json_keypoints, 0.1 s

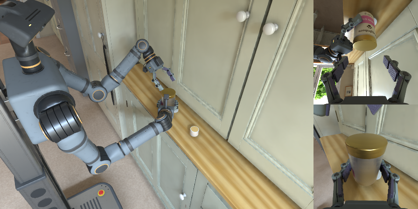R 609 -11 67, 62 74 -26, 77 -64 0, 71. L 607 -2 181, 25 -66 -71, 94 35 0, 95. Camera 74 -764 838, 40 65 -65, 85 -52 0
{"right": {"points": [534.6, -99.5, 98.8, 574.0, 18.5, 67.0, 644.0, -40.1, 67.2]}, "left": {"points": [577.6, 78.1, 265.4, 661.0, 18.3, 180.7, 553.2, -21.4, 180.5]}}

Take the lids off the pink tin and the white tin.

{"right": {"points": [534.5, -101.3, 98.6, 578.2, 13.1, 66.9, 639.6, -38.3, 67.1]}, "left": {"points": [577.1, 77.0, 265.4, 660.5, 17.2, 180.7, 552.7, -22.5, 180.4]}}
